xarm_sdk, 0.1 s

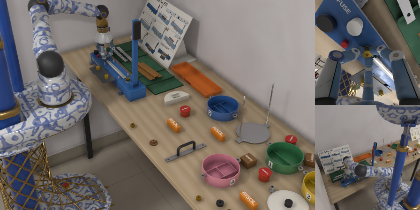R 446 309 71, 1 0 -100, 35 -94 1, 14, tips 0 -16 146, 13 6 146, -11 10 146. Base. Camera -397 -1643 1245, 42 70 -58, 86 -51 0
arm.set_servo_cartesian([445.9, 309.2, 71.2, 179.7, -0.5, 20.3])
arm.set_gripper_position(82)
arm.move_thumb(0.0, -15.6, 146.5)
arm.move_index(13.4, 6.0, 145.9)
arm.move_middle(-10.6, 9.5, 145.7)
base.move(0.0, 0.0, 0.0)

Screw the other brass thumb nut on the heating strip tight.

arm.set_servo_cartesian([445.3, 309.7, 71.5, 179.7, -0.5, 20.2])
arm.set_gripper_position(87)
arm.move_thumb(0.0, -16.5, 146.3)
arm.move_index(14.4, 6.0, 145.9)
arm.move_middle(-11.6, 9.5, 145.7)
base.move(0.0, 0.2, 0.0)
